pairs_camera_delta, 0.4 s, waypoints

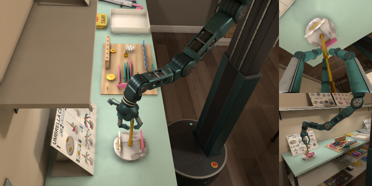R -35 145 1229, 13 65 75, 87 -43 23, 22, tips 0 -20 153, 16 10 153, -16 9 152. Base. Camera 1183, 7 -69 -72

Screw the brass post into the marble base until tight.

position x=+0 y=-1 z=+1 rotation rx=+0.3 ry=+0.3 rz=+0.1 grip=-5 thumb thumb_x=+0 thumb_y=+5 thumb_z=+0 index index_x=-3 index_y=-2 index_z=+0 middle middle_x=+2 middle_y=-1 middle_z=+1 | base forward=+0 left=+0 turn_left=+0.0
